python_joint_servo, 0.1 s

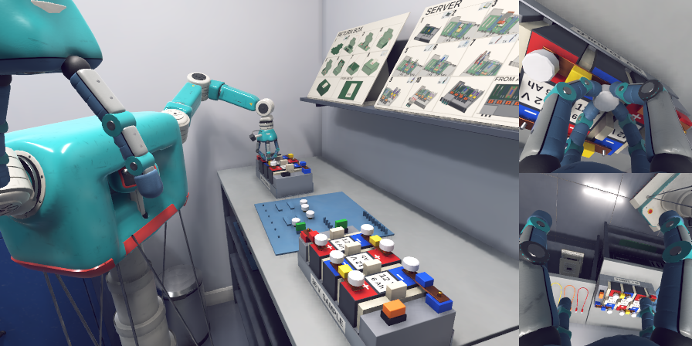R joints 122 88 -86 88 -61 115 121, 388 -418 1275, -1 0 -100, 0 100 0, 126, tips 0 -73 123, 72 0 123, 0 72 123, -72 0 123. L joints 66 121 -85 108 -72 69 -163, 277 604 989, 0 0 -100, -95 -31 0, 19, tips 0 15 122, 15 0 122, 0 -17 123, -18 0 122. Torso joints 458. Base. Camera 587 -578 1341, -27 91 -32, 96 26 -7
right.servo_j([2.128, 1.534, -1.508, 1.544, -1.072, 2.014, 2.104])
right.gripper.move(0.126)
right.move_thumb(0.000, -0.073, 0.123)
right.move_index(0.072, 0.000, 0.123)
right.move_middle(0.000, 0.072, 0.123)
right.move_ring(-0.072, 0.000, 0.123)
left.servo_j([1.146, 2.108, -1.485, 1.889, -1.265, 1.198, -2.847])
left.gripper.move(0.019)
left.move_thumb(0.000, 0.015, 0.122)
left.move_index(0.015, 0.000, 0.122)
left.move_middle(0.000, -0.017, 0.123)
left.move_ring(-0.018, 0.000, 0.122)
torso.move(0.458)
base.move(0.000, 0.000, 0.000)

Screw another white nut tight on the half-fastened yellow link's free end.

right.servo_j([2.128, 1.536, -1.508, 1.546, -1.072, 2.014, 2.104])
left.servo_j([1.147, 2.111, -1.480, 1.890, -1.268, 1.208, -2.865])
left.gripper.move(0.004)
left.move_thumb(0.000, -0.002, 0.110)
left.move_index(-0.012, -0.002, 0.102)
left.move_middle(-0.002, 0.012, 0.102)
left.move_ring(0.010, -0.002, 0.104)
